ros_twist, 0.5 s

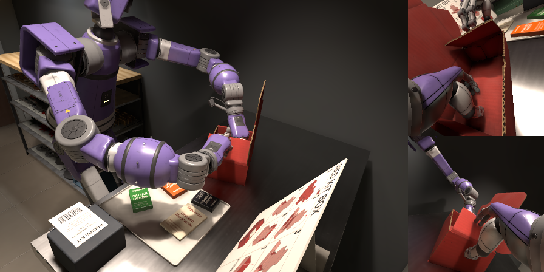R 575 -70 100, 0 65 -76, 1 76 65, 67, tips 15 7 125, 24 89 124, 6 88 126, -10 40 65. L 563 94 17, -2 -1 -100, -71 70 1, 34, tips 14 -20 124, 23 -69 125, 6 -70 124, -10 -41 65. Base. Camera 818 -703 558, -37 78 -50, 89 46 5

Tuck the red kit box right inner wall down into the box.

right_twist: {linear: {x: -0.008, y: 0.035, z: -0.034}, angular: {x: -0.36, y: -0.01, z: 0.16}}
right_gripper: {position: 0.046}
right_thumb: {thumb_x: 0.001, thumb_y: 0.033, thumb_z: -0.002}
right_index: {index_x: -0.002, index_y: -0.026, index_z: 0.005}
right_middle: {middle_x: 0.000, middle_y: -0.014, middle_z: -0.003}
right_ring: {ring_x: 0.000, ring_y: 0.000, ring_z: -0.003}
left_twist: {linear: {x: 0.000, y: 0.000, z: 0.000}, angular: {x: 0.00, y: 0.00, z: 0.00}}
left_gripper: {position: 0.034}
left_thumb: {thumb_x: 0.000, thumb_y: 0.000, thumb_z: 0.000}
left_index: {index_x: 0.000, index_y: 0.000, index_z: 0.000}
left_middle: {middle_x: 0.000, middle_y: 0.000, middle_z: 0.000}
left_ring: {ring_x: 0.000, ring_y: 0.000, ring_z: 0.000}
cmd_vel: {linear: {x: 0.000, y: 0.000}, angular: {z: 0.000}}
